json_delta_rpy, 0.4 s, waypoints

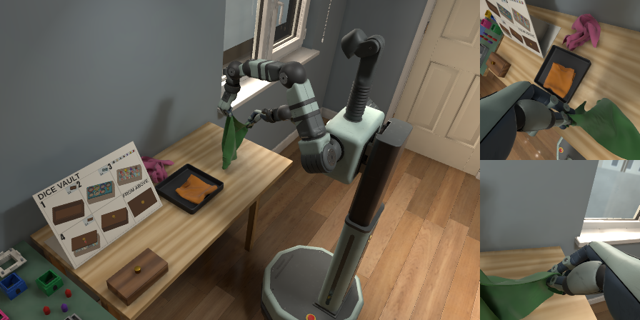R 528 -53 196, 46 50 -74, 78 -62 6, 0, tips 13 36 105, 20 43 106, 2 39 106, -10 38 102. L 534 101 328, -8 -47 -88, -19 -86 47, 0, tips 13 -39 105, 22 -43 106, 2 -39 105, -8 -36 47. Base. Camera -263 1276 1194, 41 -67 -62, -82 -57 8

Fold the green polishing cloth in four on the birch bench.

{"right": {"position": {"x": -4.2, "y": -17.3, "z": 12.5}, "rotation": {"roll": -7.5, "pitch": 2.3, "yaw": 6.8}, "thumb": {"thumb_x": 1.4, "thumb_y": 15.8, "thumb_z": -6.5}, "index": {"index_x": -2.9, "index_y": -9.6, "index_z": -4.0}, "middle": {"middle_x": 1.7, "middle_y": -5.7, "middle_z": -3.0}, "ring": {"ring_x": 0.0, "ring_y": 0.9, "ring_z": 0.0}}, "left": {"position": {"x": -3.7, "y": -0.9, "z": -8.9}, "rotation": {"roll": 3.4, "pitch": -4.1, "yaw": -14.4}, "thumb": {"thumb_x": 1.5, "thumb_y": -15.1, "thumb_z": -5.9}, "index": {"index_x": -4.9, "index_y": 10.8, "index_z": -4.3}, "middle": {"middle_x": 1.9, "middle_y": 5.4, "middle_z": -3.5}, "ring": {"ring_x": 0.1, "ring_y": 0.8, "ring_z": 0.7}}}
